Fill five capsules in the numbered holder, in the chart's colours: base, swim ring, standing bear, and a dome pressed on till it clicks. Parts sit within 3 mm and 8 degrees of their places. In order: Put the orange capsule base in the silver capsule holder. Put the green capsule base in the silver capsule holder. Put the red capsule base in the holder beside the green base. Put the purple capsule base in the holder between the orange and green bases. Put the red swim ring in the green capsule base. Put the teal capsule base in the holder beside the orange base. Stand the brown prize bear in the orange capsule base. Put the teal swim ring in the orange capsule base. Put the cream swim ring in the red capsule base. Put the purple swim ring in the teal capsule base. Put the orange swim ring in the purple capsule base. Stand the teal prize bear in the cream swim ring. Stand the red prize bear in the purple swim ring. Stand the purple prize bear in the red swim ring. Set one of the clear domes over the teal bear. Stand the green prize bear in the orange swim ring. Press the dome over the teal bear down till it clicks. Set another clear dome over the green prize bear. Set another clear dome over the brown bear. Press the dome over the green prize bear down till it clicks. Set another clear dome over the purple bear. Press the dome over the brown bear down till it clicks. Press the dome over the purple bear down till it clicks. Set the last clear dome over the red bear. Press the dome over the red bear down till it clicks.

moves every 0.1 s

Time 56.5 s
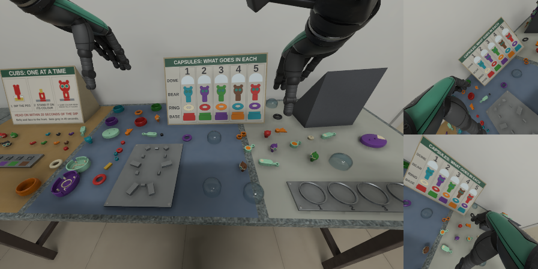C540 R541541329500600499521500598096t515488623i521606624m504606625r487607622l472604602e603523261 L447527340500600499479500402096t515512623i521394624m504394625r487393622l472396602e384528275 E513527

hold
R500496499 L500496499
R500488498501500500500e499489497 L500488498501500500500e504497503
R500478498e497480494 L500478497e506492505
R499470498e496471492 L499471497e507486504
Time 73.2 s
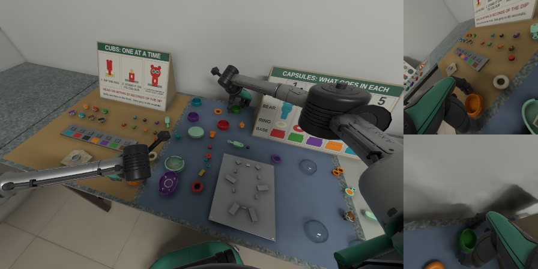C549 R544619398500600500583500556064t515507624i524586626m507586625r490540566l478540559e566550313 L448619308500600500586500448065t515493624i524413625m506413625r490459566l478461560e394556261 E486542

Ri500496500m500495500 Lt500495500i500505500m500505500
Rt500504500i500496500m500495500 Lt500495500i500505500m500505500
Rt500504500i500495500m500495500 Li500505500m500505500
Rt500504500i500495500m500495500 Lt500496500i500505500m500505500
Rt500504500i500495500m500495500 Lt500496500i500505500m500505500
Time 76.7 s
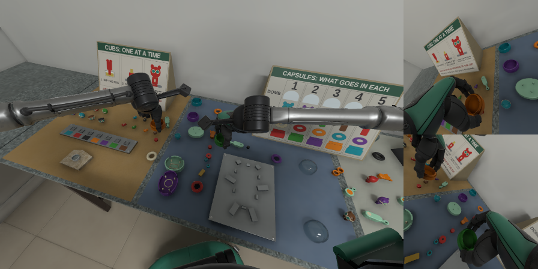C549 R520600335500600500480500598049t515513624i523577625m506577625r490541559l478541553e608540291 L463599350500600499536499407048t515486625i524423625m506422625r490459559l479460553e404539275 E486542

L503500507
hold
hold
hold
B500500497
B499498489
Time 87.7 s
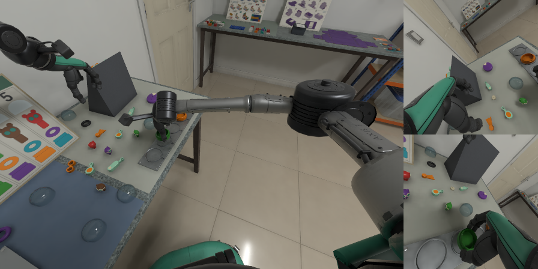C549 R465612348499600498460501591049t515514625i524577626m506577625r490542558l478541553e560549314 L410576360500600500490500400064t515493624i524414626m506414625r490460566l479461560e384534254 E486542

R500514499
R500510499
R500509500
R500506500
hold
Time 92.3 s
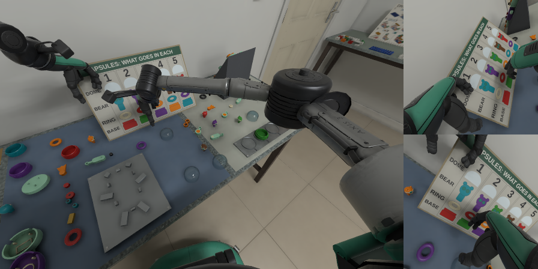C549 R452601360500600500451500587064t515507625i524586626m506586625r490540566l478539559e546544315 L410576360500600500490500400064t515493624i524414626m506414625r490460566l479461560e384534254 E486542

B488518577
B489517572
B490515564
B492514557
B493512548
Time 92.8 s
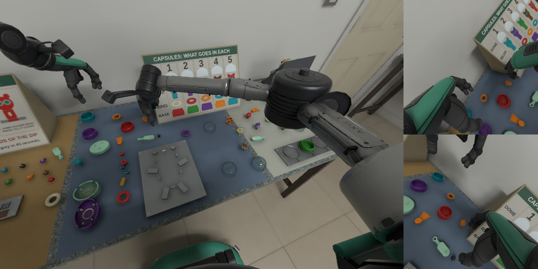C549 R452601360500600500451500587064t515507625i524586626m506586625r490540566l478539559e546544315 L410576360500600500490500400064t515493624i524414626m506414625r490460566l479461560e385534255 E486542

B495510539
B496507528
B498504517
hold
hold
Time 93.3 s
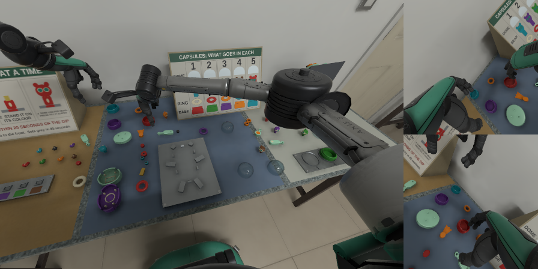C549 R452601360500600500451500587064t515507625i524586626m506586625r490540566l478539559e546544315 L410576360500600500490500400064t515493624i524414626m506414625r490460566l479461560e385534255 E486542

R500500502t500499500i500501500m500501500 B500500500
R496502507
R491504513
R485507524
R481509532
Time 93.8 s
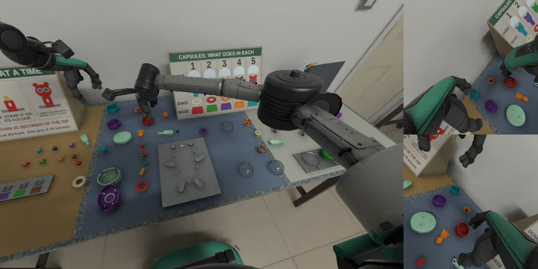C549 R449603366500600500451500587066t515506625i524587626m506587625r490540566l478539559e540545314 L410576360500600500490500400064t515493624i524414626m506414625r490460566l479461560e384534255 E486542

R483508530
R488506522
R494503512
hold
hold
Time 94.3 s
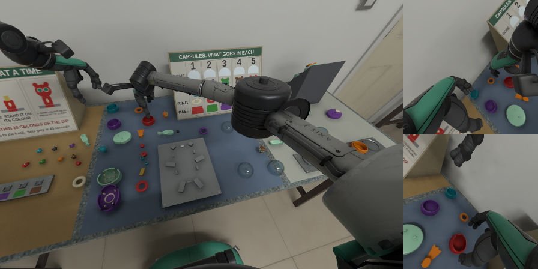C549 R443606375500600500451500587066t515506625i524587626m506587625r490540566l478539559e527546310 L410576360500600500490500400064t515493624i524414626m506414625r490460566l479461560e385534254 E486542

hold
R500508499
R500516498
R500523498
R501524498
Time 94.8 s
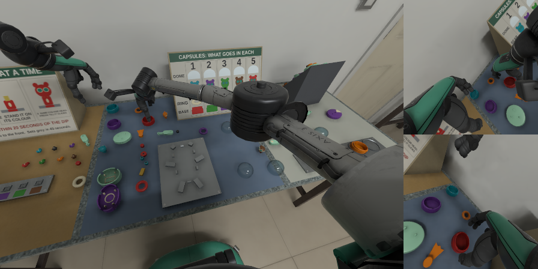C549 R443611375500600500451500587066t515506625i524587626m506587625r490540566l478539559e527548309 L410576360500600500490500400064t515493624i524414626m506414625r490460566l479461560e384534255 E486542

R501523498
R500518499
R500510500
R500504500
hold
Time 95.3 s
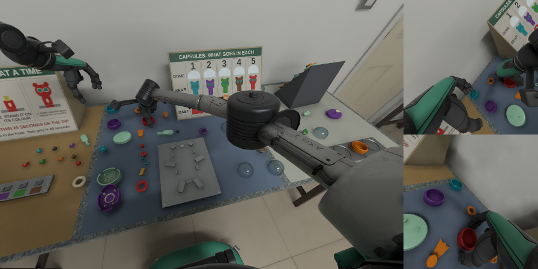C549 R443619375500600500451500587066t515506625i524587626m506587625r490540566l478539559e525552307 L410576360500600500490500400064t515493624i524414626m506414625r490460566l479461560e384534255 E486542

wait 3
Rt500504500i500496500m500495500 Lt500501500i500499500m500499500
hold
Ri500496500m500495500
Rt500504500i500496500m500495500
Ri500495500m500495500
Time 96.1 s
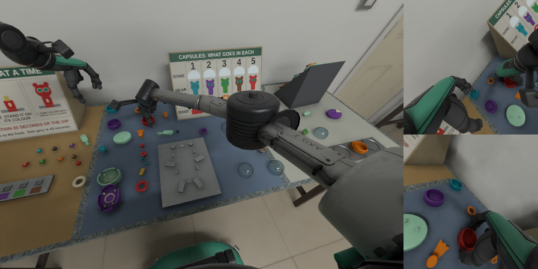C549 R443619375500600500451500587057t515510625i524583626m506581625r490540566l478539559e525552307 L410576360500600500490500400065t515493624i524413626m506413625r490460566l479461560e384534255 E486542

Rt500503500m500495500
Rt500504500i500495500m500495500
Ri500495500m500495500
Rt500499500i500494500m500500499
Rt500503499i500499499m500499499
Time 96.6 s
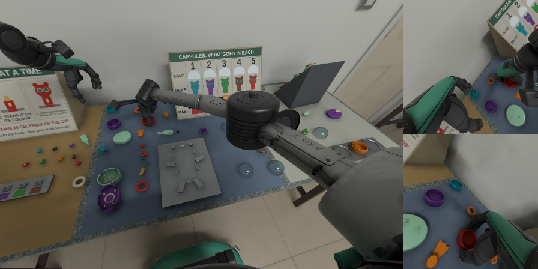C549 R443619375500600500451500587050t515512625i524576626m506576626r490540566l478539559e525552307 L410576360500600500490500400066t515493624i524413626m506413625r490460566l479461560e384534255 E486542

Rt500508499i499498499m500497499r500501498l501501498
Rr500500497
R500494500m500496500l501500497
R500485500i500497500r500500497l500500498
R503471499r500500497l500500498 L500504501
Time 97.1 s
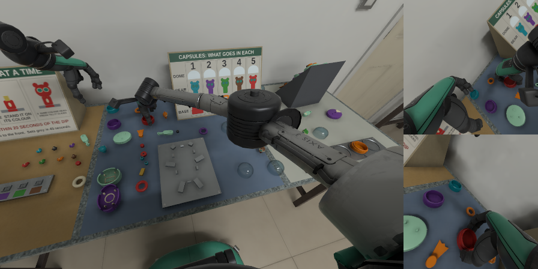C549 R443618375500600500451500587049t515513624i523577625m506576625r490540563l479539557e526551308 L410576360500600500490500400066t515493624i524413626m506413625r490460566l479461560e384534254 E486542

R507458498m500496499l500500498 L499512503
R519457495500501500500r500500497l500501498 L498526507
R535469490499502500500 L497539511
R549485487499504500500 L496547514
R555495485499504500500r500501499l500501499 L495549514
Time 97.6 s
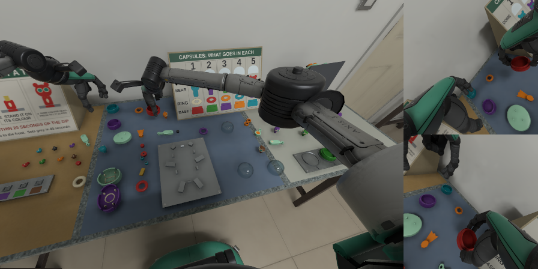C549 R456601371500600500454499589049t515513624i524577625m506576625r490540559l478540554e545543315 L409591365500600500490500400066t515493624i524413626m506413625r490460566l479461560e387540258 E486542

R556499484499504500500e560501500 L496544512
R556500484499504500500 L497533509
R556500484500505499500 L498519505
R557501484499505499500 L499508502
R557502484499504499500
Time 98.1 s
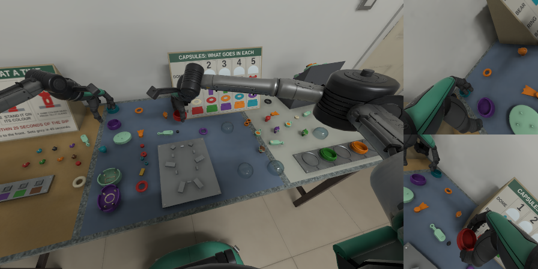C549 R481600364500600501460499592049t515513624i524577625m506576625r490541559l478541553e574543312 L408605369500600500490500400066t515493624i524413626m506413625r490460566l479461560e391546262 E486542

R556502484499504500500 L500500500
R556501484499504500500
R556501484499504500500
R556501484499504499500
R556501484499504499500
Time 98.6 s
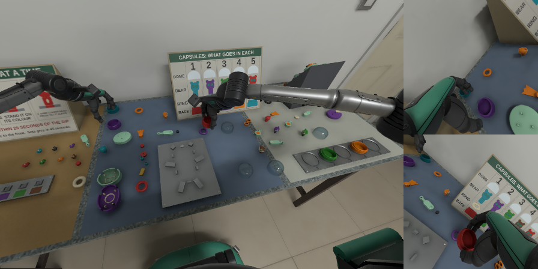C549 R512601356499600500468499595049t515513624i524577625m506576625r490541559l478541553e599541299 L408606369500600500490500400066t515493624i524413626m506413625r490460566l479461560e391546262 E486542

R556500484499504499500
R557500484500504500500
R556500484500505500500
R556501485499505500500
R555501484499504499500
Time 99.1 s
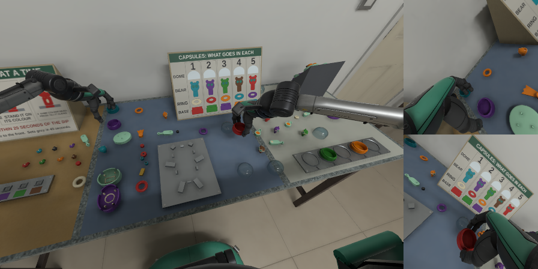C549 R540601348499600500475499597049t515513624i524577625m506576625r490541559l478541553e618537278 L408606369500600500490500400066t515493624i524413626m506413625r490460566l479461560e391546262 E486542

R555500484499504499500
R555500484500504500500
R556500485500504500500
R556500484500504500500e509491450
R555500484499504500500e505493453 Le499496501
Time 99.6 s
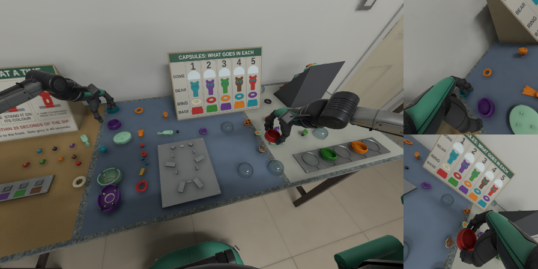C549 R568601340500600500482499598049t515513624i524577625m506576625r490541559l478541553e626531252 L408605369500600500490500400066t515493624i524413626m506413625r490460566l479461560e391546262 E486542

R555500484499505500500e502493455
R555500485500506499500
R554503485500505499500
R553507485500504500500
R547509487499503500500e497493477
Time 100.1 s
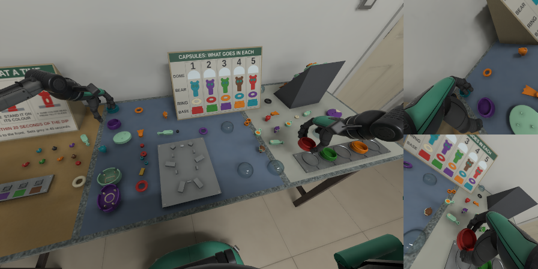C549 R593601333500600500490500599049t515513624i524577625m506576625r490541559l478541553e626526233 L408605369500600500490500400066t515493624i524413626m506413625r490460566l479461560e391545262 E486542

R535510490
R521507495500501500500
R509504497
hold
hold
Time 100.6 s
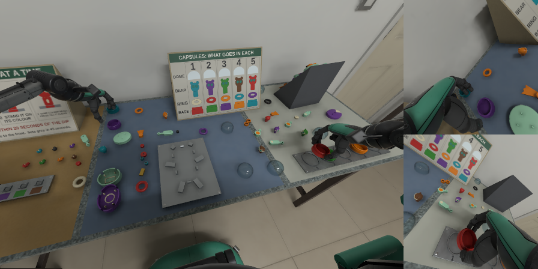C549 R606605330500600500492500600049t515513624i524577625m506576625r490541559l478541553e625525229 L408606369500600500490500400066t515493624i524413626m506413625r490460566l479461560e391545262 E486542

hold
hold
R499507500500500499500 L502507499
R498514501500500498500 L504516499
R498520501501500497500 L506525499
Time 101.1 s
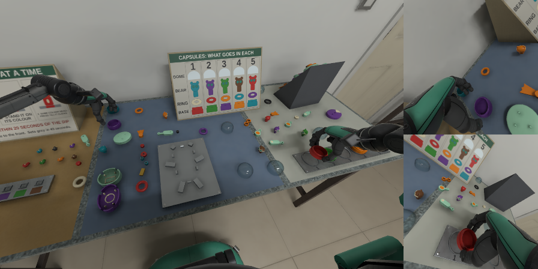C549 R606609330501600500492500600049t515513624i524577625m506576625r490541559l478541553e626526230 L409610369500600500490500400066t515493624i524413626m506413625r490460566l479461560e391546262 E486542

R498521501501500497500 L505526499
R499519500 L503524499
R499514500 L501518499
R500510499 L501511500
R499508500
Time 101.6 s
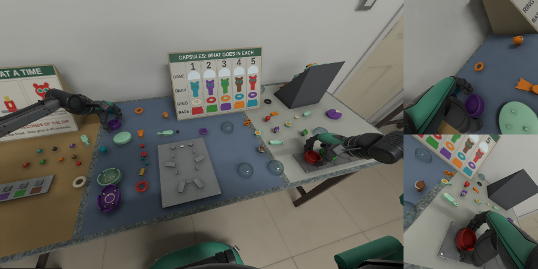C549 R605617330503600501492500600049t515513624i524577625m506576625r490541559l478541553e626527234 L410619368500600500490500400066t515493624i524413626m506413625r490460566l479461560e393551263 E486542

R499505500
R500502500
Rt502507500r500501499
hold
Rt501505500i500498500m500497499 Lt500497500i500502500m500503500
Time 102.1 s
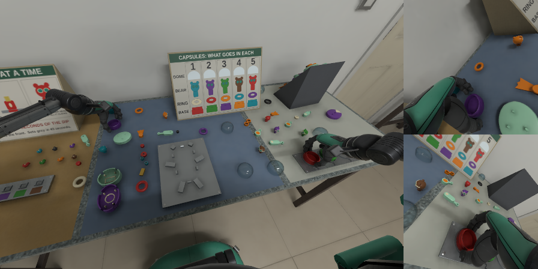C549 R605618330504600501492499600049t516512624i524576625m506576625r490542558l478541553e626528235 L410619368500600500490500400066t515493624i524413626m506413625r490460566l479461560e393551263 E486542

Rt500502500i500499500m500499500r500499500 Lt500495500i500504500m500505500
Rt499500500i500501500m500501500r500499501
Rt499499500i500502500m500502500 Lt500495500i500505500m500505500
Rt499498500i500502500m500503500 Lt500496500i500505500m500505500
Rt500497500i500503500m500503500 Lt500496500i500505500m500505500
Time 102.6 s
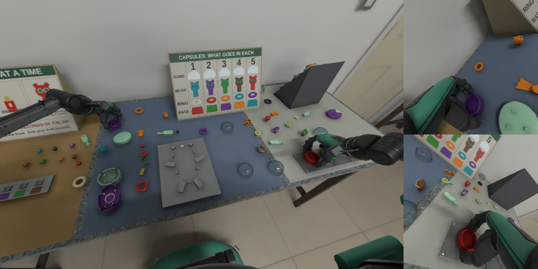C549 R605618330504600501492500600052t515511625i524578625m506577625r490541559l478541553e626528235 L410619368500600500490500400053t515487624i524419626m506420625r490460566l479461560e393551263 E486542

Rt500495500i500507500m500508501r500500501l500500501 Lt500496500i500505500m500505500
Ri500508500m500512501r500500502 Lt500501500i500505500m501500500
Rt500498500m500508500l501498505 Li500506500
Rm500503500r500500502 Lt500498500i499501500m500501500
Rt500501500r500500502 Lt501492499i499501499m500504499r500500498l500500498
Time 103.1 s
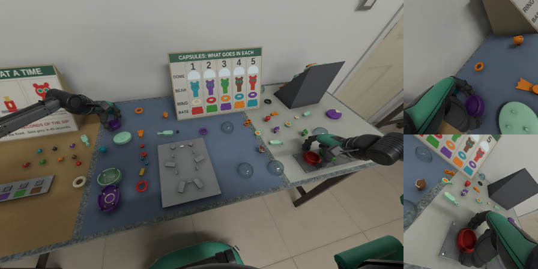C549 R605618330504600501492500600065t515506625i524586625m506587625r490541561l479539558e626528235 L410619368500600500490500400050t515488625i524424626m506422625r490460566l479461560e393551263 E486542

Rm500499500r500500502l500500502 Lt501490499r500500497
R500498500r500500502l500500502 L500498500i500503499l501500497
R500490500r500500502e499500494 L500490500t500493500i500504500m500504500r500500497
R499480499r500500502e498499490 L500479499t500494500r500500497l500500498
R492467500r500500502 L500464496l500500498
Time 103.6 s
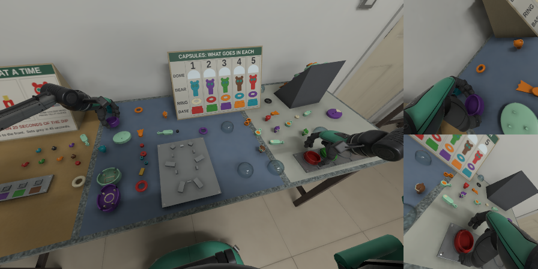C549 R605612329504600500492500600064t515507625i524586625m506586625r490541564l479539560e626527232 L410614368500600500490500400048t515486625i524424625m507422626r491460562l479460556e392549262 E486542

R482459500501499500500 L502454490r500500497l500500498
R467468501500495500500 L505461474
R454484501500491500500 L508476458t500493499r499499498l500499498e474485466
R445495503499489501500 L509490449e474489459
R443498503499489501500 L510498448e478493459
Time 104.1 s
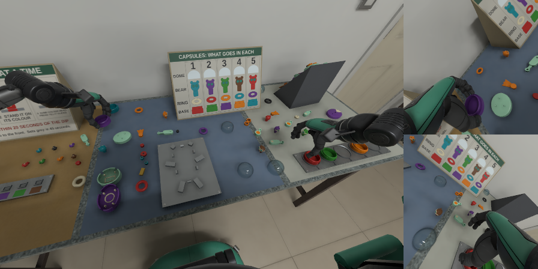C549 R585602331503600501481500598064t515507625i524586625m506586625r490541565l479539560e626526234 L413600351500600501490501400048t515486624i524424626m507422626r490459559l478459553e382542249 E486542

R443499503500489501500 L509501457r500499499
R443500502500490501500 L506501469
R443500502500490501500 L503500484
R443500503500490501500
R443500503500490501500
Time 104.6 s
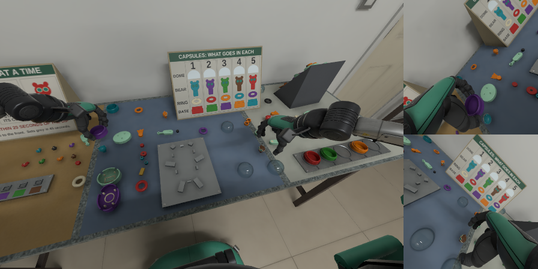C549 R556601332502600501463500593064t515507625i524586625m506586625r490541565l479539560e626531252 L415600340500600500490500400048t515486624i524424626m507422626r490458558l478459553e377541238 E486542

R443500502499490501500
R443500502499490501500
R443499502500490501500
R443499501500490501500e476510550
R443499500500490501500
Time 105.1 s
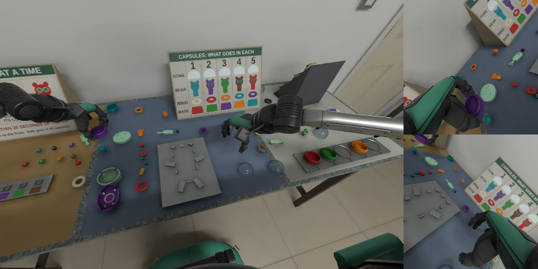C549 R526601332501600500447500585064t515507625i524586625m506586625r490541565l479539560e618537276 L415600340500600500490500400048t515486624i524424626m507422626r490458558l478459553e377541238 E486542

R444499497500490501500
R444500492500489501500
R445499487500490500500
R446499482500491500500
R448500476500491501500e463506531
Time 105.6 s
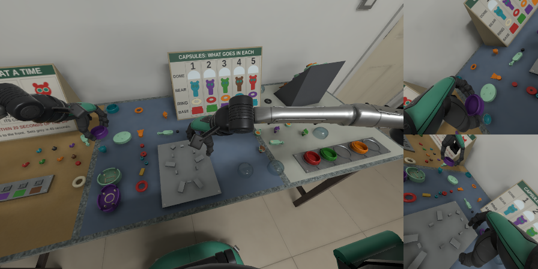C549 R498601326500600500433501575064t515507625i524586625m506586625r490541566l479539560e601542297 L415600340500600500490500400048t515486624i524424626m507422626r490458558l478459553e377541238 E486542

R450500473500490501500
R451499472501490500500
R451499472501490500500
R450500471500490501500
R451501472500489501500
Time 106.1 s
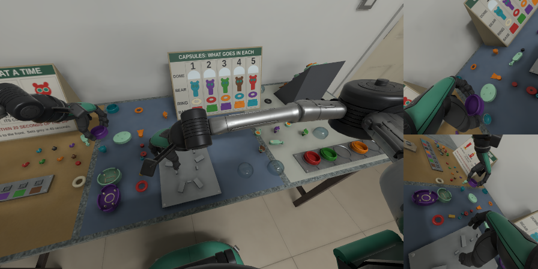C549 R473602312500600500421500562064t515507625i524586625m506586625r490541566l479539560e580546310 L415600340500600500490500400048t515486624i524424626m507422626r490458558l478459553e377541238 E486542

R452504472500490500500
R455508473500491500500
R464510479500493501500
R475509486500495501500
R488505493
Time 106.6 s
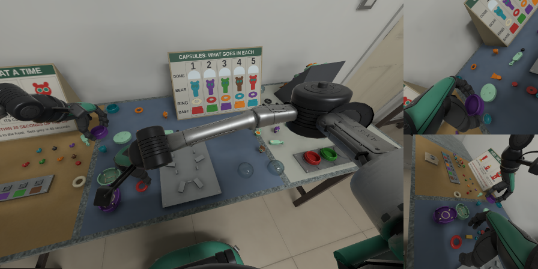C549 R455606301500600500414500551064t515507625i524586625m506586625r490541566l479539560e559550314 L415600340500600500490500400048t515486624i524424626m507422626r490458558l478459553e377541238 E486542

R496501497
hold
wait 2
Rt500498500i499503500m500495499
Rt500492501i496509501m499478490
Rt500485500i493515500m499464472
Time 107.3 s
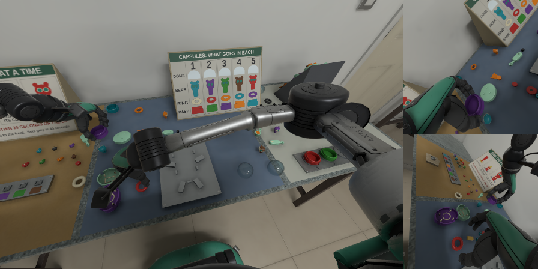C549 R455606301500600500414500551065t515505625i523590626m506579623r490541566l479539560e558550314 L415600340500600500490500400048t515486624i524424626m507422626r490458558l478459553e377541238 E486542

Rt500483498i493515498m500464460
Rm502479461
hold
Ri499503499m500499490
Rm500500496
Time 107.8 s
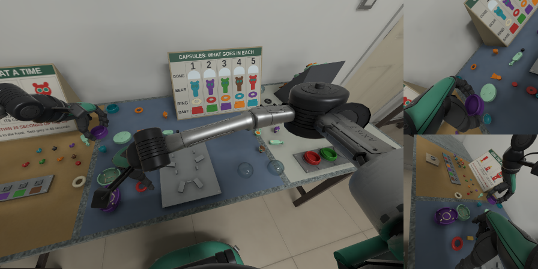C549 R455606301500600500414500551070t515488623i516603625m506544577r490541566l479539560e558550314 L415600340500600500490500400048t515486624i524424626m507422626r490458558l478459553e377541238 E486542

hold
hold
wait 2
R500501500t500507502i500498501
R500502500t500513502i499493502
R500503500t500515500i499489501
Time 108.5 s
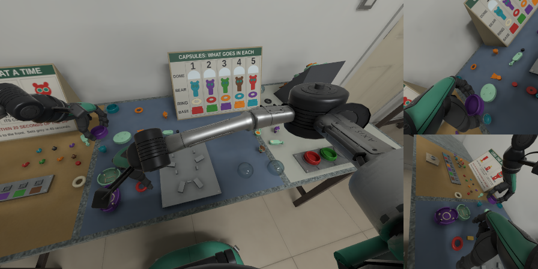C549 R455606301500600500414500551061t515497625i515601625m506544574r490541566l479539560e558550314 L415600340500600500490500400048t515486624i524424626m507422626r490458558l478459553e377541238 E486542

R501502500t500512497i500488501
R501502500t500509492i500489496
R501503499t501511485i501489489
R500503499t501509486i501488483
R500503499t500505497i500496497
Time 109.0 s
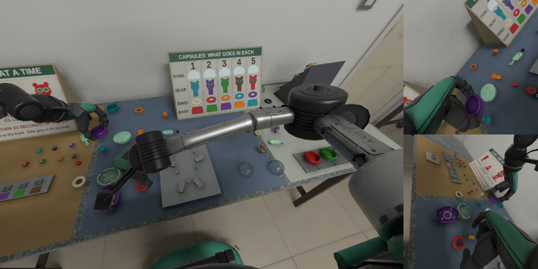C549 R455608301500600500414500551033t516514610i516580612m506544574r490541566l479539560e558551313 L415600340500600500490500400048t515486624i524424626m507422626r490458558l478459553e377541238 E486542

R500502500t499500499i499501499
R500502500t500500498i500499497
R500502500t500503497i501495495m500500499l500500499 Lt499493500i500503500m499504499
R500502500t500506498i501492497m500500497r500500497l500500497
R500502500t500500499i500500498m500500501r500499501l500499500
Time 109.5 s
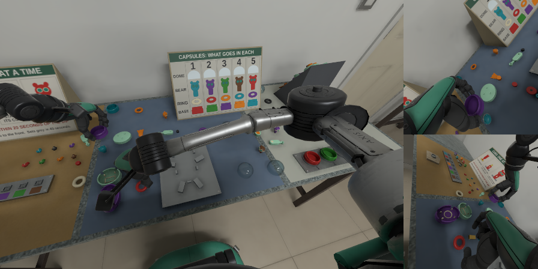C549 R455609301500600500414500551029t515517609i516577611m506544573r490541565l479539559e558552313 L415600340500600500490500400048t514486625i524424626m506422625r490458558l478459553e377541238 E486542

R500505500t500501499i500500499m500500501r500499500l501500500
R501516500t501497498i500503497r500500502l500500502
R502528500t500501499i500499500l500501500
R502531499t500499499i500501498l500500501
R501526500t500499500
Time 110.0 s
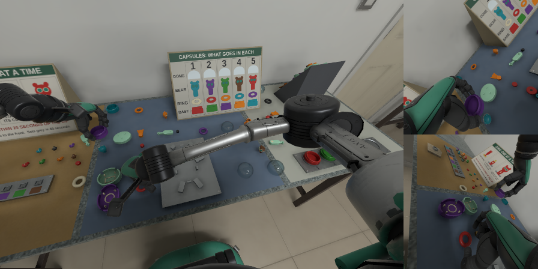C549 R455619301500600500414500551029t516517607i516577608m506544574r491540566l479539560e558556312 L415600340500600500490500400048t514486625i524424626m506422625r490458558l478459553e377541238 E486542

R501520500
R500515500
R500509499
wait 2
Rt500502499i500497500
Rt501505499i501495500
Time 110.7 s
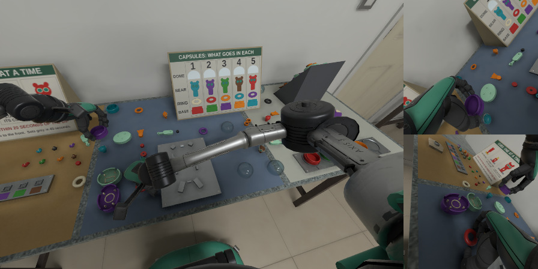C549 R455625301500600500414500551030t516516607i516578607m506544574r491540566l479539560e558559311 L415600340500600500490500400048t514486625i524424626m506422625r490458558l478459553e377541238 E486542

hold
Rt501505500i501495500
Ri500495500
hold
hold
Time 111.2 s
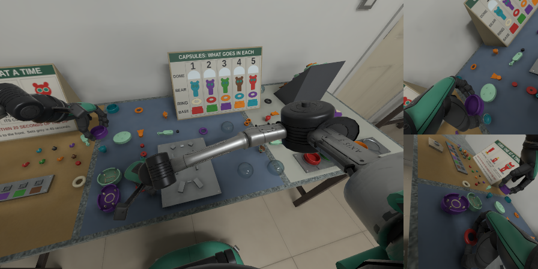C549 R455625301500600500414500551021t516522606i517571607m506544574r491540566l479539560e558559311 L415600340500600500490500400048t514486625i524424626m506422625r490458558l478459553e377541238 E486542

Rt500499500i500499500r500500499l500500499
R500499500t500501499i500498499m500500497r500500497l500500497
R501490500l501500497
R501478500t500503499i500496499m500500497r500500497 Lt501493499
R502462502m500500497r499500497l501500497
R506454505m500500497
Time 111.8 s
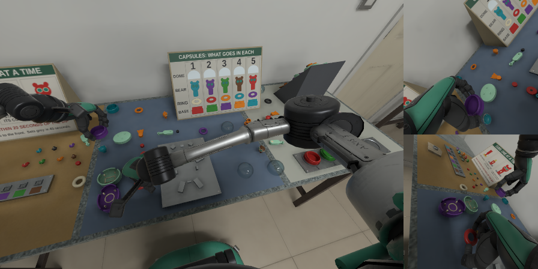C549 R456617301500600500414500551020t517522606i517570607m506544570r490540562l479539557e559555312 L415600340500600500490500400048t514486624i524424626m506422625r490458558l478459553e377541238 E486542

R520459514500501500500t500503500m500500497r500500497
R534473523500503500500m500500497r500501498l500501498
R544487531500504500500m500500497r500501498
R547495533500504499500
R548499533499504499500
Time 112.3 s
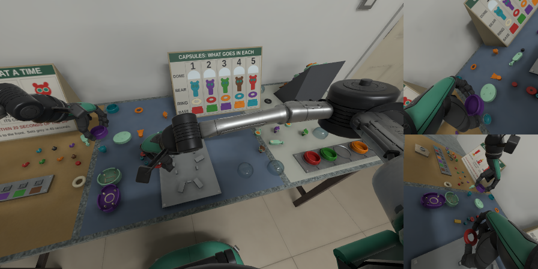C549 R472604313500600500417499555020t517522607i517570607m506544566r490541559l479540553e577546311 L415600340500600500490500400048t515486624i524424626m506423625r490458558l478459553e377541238 E486542

R547500533499504500500
R547500534500504500500
R548500534500504500500
R548500534500504499500
R548500534500504499500
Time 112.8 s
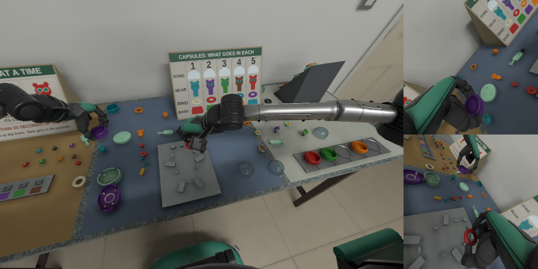C549 R496605330500600500421500561020t516522607i517570607m506544565r490541559l479540553e599542300 L415600340500600500490500400048t515486624i524424626m506423625r490458558l478459553e377541238 E486542

R547500533500504499500
R544500531500503500500
R536500525500503500500
R525499518
R513499509
